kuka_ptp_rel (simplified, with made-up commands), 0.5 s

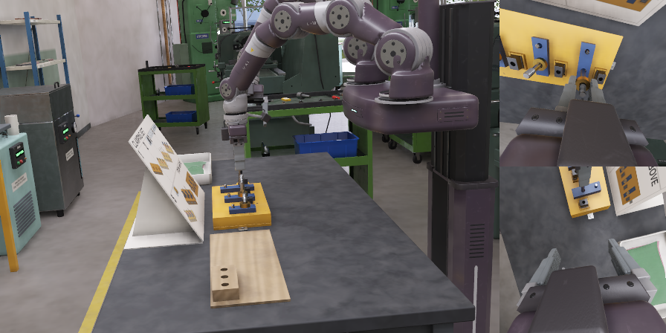R joints 37 27 40 77 31 55 -149, 411 -338 202, 7 48 -87, 100 -3 6, 94. L joints -40 57 21 59 0 43 42, 448 -137 112, -1 0 -100, 4 -100 0, 27. Torso joints 823. Base. Camera 445 1486 506, -2 -97 -24, -100 3 -6

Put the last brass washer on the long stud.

L: PTP_REL {A1 -0.02, A2 1.67, A3 0.07, A4 -1.01, A5 0.01, A6 -0.73, A7 0.02}
L: GRIP(19.5)
